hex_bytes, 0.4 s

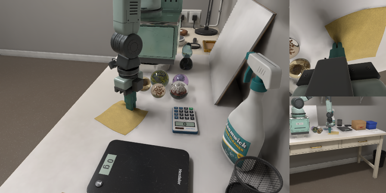R -58 412 577, 0 100 0, -59 0 -81, 3. Camera 425, -1 54 84, 100 2 0

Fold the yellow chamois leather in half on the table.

80A8666C59507FC805EFA
